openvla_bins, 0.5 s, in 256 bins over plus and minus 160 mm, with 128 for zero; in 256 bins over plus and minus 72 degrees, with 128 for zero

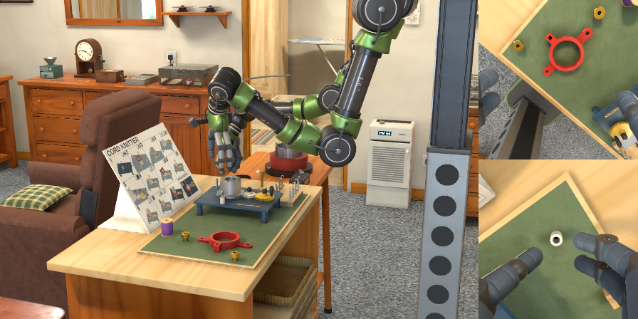R -44 37 2410, -6 92 40, 75 -22 62, 27, tips 0 -23 145, 12 22 146, -12 21 146. L -60 -2 1845, 1 96 28, -34 -26 90, 106, tips 0 62 146, 12 -61 147, -12 -60 147. Base. Camera 795, -1 -96 -28

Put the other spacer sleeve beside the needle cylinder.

127 135 130 124 135 125 55 128 128 128 128 128 128 128 128 128 128 128 128 128 128 128 214 128 128 128 128 128 128 128 128 128 128 128 128
